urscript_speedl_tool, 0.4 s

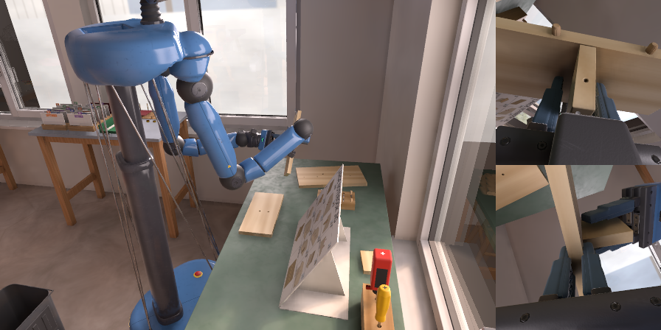R 165 638 1458, -6 56 82, -97 -23 9, 15. L 135 668 1502, 90 -4 -43, 23 -80 56, 39. Base. Camera 1648, -3 46 89, 100 6 0

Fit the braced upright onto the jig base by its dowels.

speedl(in_tool([-0.006, -0.002, -0.003, 0.00, 0.02, -0.03]), a=5) # right
rq_move(255) # right
speedl(in_tool([-0.001, -0.002, -0.008, 0.00, 0.00, 0.00]), a=5) # left
rq_move(150) # left
set_base([0.000, 0.000, 0.000])
